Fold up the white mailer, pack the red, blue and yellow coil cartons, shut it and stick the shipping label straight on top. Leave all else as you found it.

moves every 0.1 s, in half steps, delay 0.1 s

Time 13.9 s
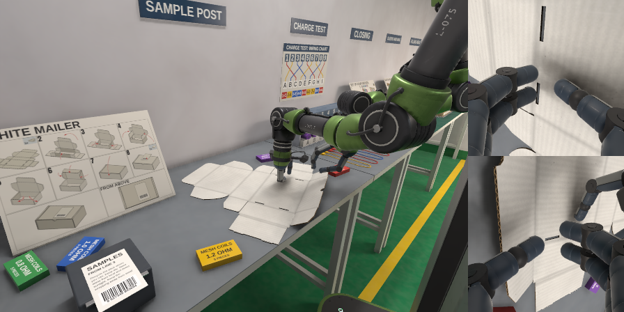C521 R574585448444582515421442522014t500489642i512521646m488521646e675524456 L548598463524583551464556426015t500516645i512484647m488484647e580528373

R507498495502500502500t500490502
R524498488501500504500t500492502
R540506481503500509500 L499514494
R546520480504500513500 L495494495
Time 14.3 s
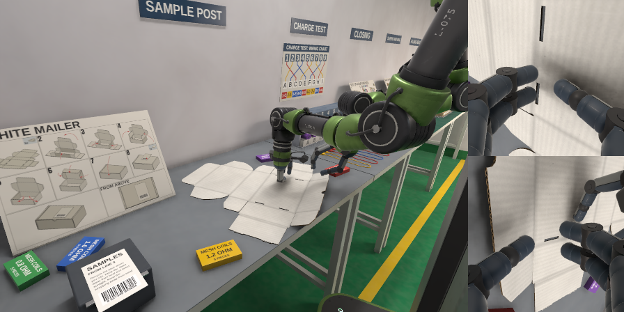C521 R575585448444581516422441522024t500480645i512521646m488521646e676523458 L548598463524583551464556426015t500516645i512484647m488484647e580528373

R542536481505498517500 L476482498
R533548484505498519500 L443478500502500498500
R523552486503498517500 L412484503505500497500t500524502
R507550493502500511500 L391494507509500495500t500515501
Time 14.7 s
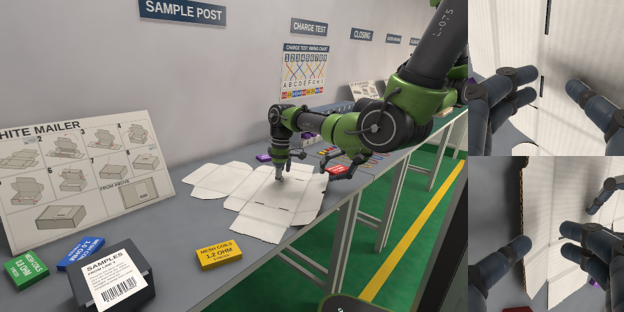C521 R582589445437576518427435520026t500478646i512521646m488521646e683519467 L545595464524583551464556425029t500530648i512484647m488484647e579528374

R492540501501500506500 L386504510t500508501
R478528508 L397516510507500497500t500501500
R469516513 L420528506506500499500t500498500
R465508514 L451542501t500496500
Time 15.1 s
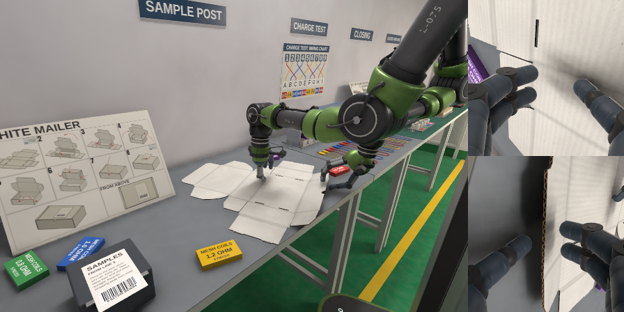C521 R581596445433572518430431519026t500478646i512521646m488521646e682519467 L527595466526580554466560428031t500532649i512484647m488484647e568523381

R465494514 L476544500t500498500
R469468513502500502500 L490536498t500501501
R469434515
R466398518503500507500
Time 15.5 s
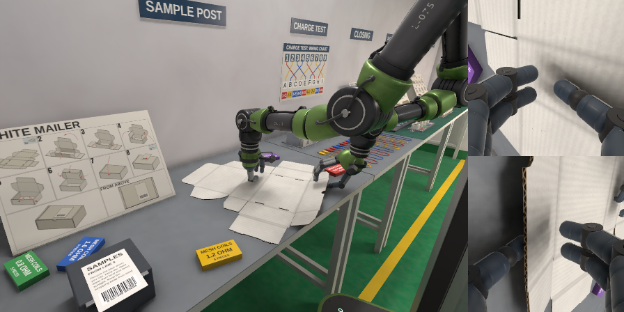C521 R576594447433572518431430519026t500477646i512521646m488521646e681521462 L522599465526579555466561429012t500513644i512484647m488484647e566522383

R457374523503500509500 Lt500513504
R444364529502500511500 Lt500515505
R429368536502502511500t500502499 Lt500516505
R415376542502502511500t500503499 Lt500517505
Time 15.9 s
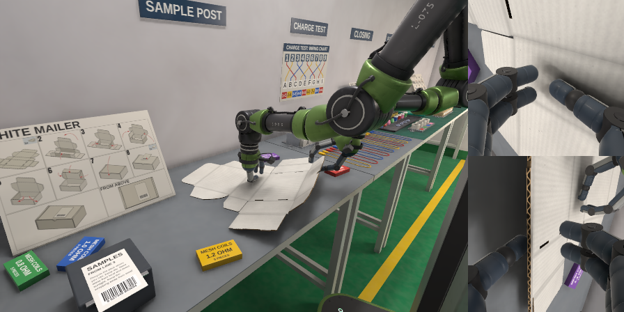C521 R570577449430569519433428518028t500476646i512521646m488521646e681521459 L522599465526579555466561429011t500512644i512484647m488484647e566522383

R420400541503502509500 Lt500518505
R444436529 Lt500519506
R471470515t500504499 Lt500520506
Lt500521506
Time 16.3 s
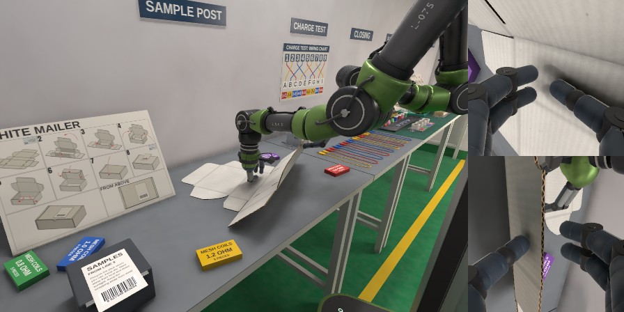C521 R557559456427565520437424518027t500476646i512521646m488521646e671526453 L522599465526579555466561429011t500512644i512484647m488484647e566522383

Lt500522506
Lt500523506
R502504500 Lt500526505i500497500m500497500
R524530488500500498500 L505514507t500537503i500489500m500489500
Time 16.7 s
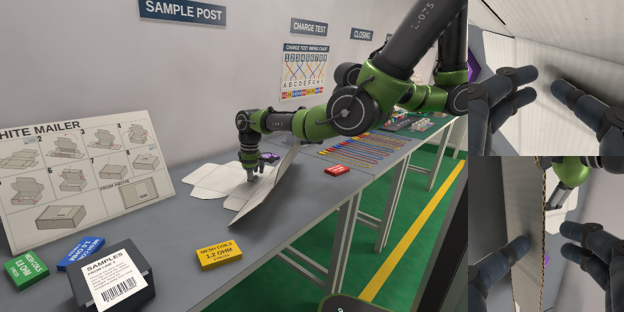C521 R557559456427565520437424517026t500478645i512521646m488521646e671526453 L522599466526579555466561429012t500513644i512484647m488484647e566522383

R553562475499500494500 L506512509t500548500i500482500m500482500
R571592466497500491500t500502500 L506512509t500549499
R575610467497498491500 L505514507
R564622471497498491500t500500501 L502518502t500542499
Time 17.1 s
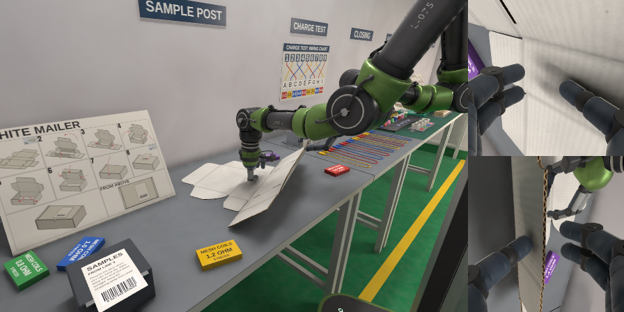C521 R565568452429567520435426518024t500480645i512521646m488521646e679522458 L523597468526579556466562429040t500525644i512468647m488468647e566522384

R553628475497498491500 L500516498
R540626479497500491500t500499500 L502494498t500538500
R532618481497500491500t500499500 L509466495498500500500t500538500
R521584487t500498500 L534460469491500503500t500536499
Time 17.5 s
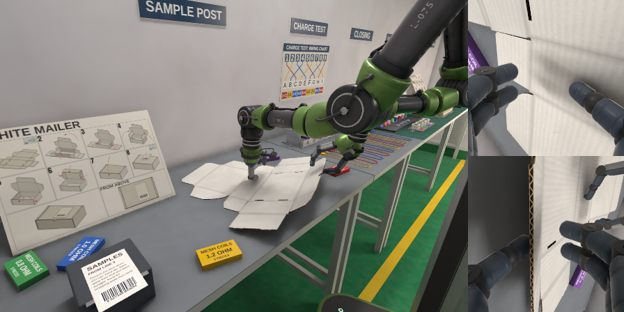C521 R574586449431570519433428518024t500479646i512521646m488521646e682520462 L524596469526579556466561429049t500532644i512466647m488466647e566522384

R512546492 L564472436483500507500
Rt500499500 L579498421480500509500t500513498
R505500497 L574520426482500509500t500501500
R494484501 L552538448489500506500t500487502
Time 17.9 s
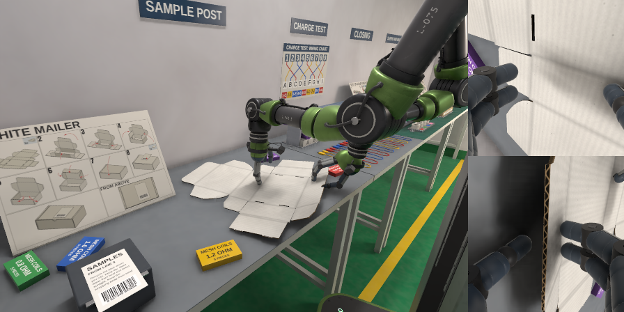C521 R575597447433572518431430519026t500478646i512521646m488521646e681521463 L530592462523584550464555424082t500565644i512466647m488466647e573526377

R480466509 L528552470t500482502
R465454516 L515550486t500482501
R456450521 L511544494t500485501
R447458525 Lt500489501
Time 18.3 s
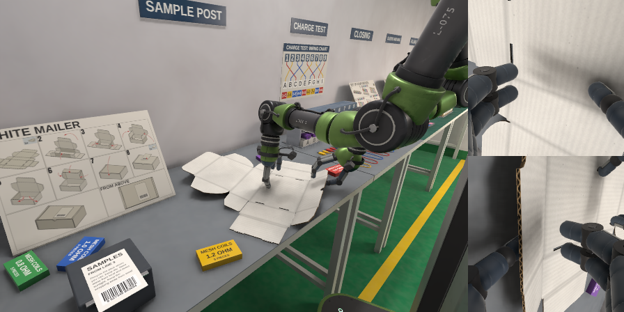C521 R574593448433572518431430518028t500476646i512521646m488521646e680521461 L535595455519588544462548421063t500546645i512466647m488466647e577527373

R438466530t500504499 Lt500495502
R431480533t500506499
R429494534t500507499 Lt500505503
R431512533 Lt500508503
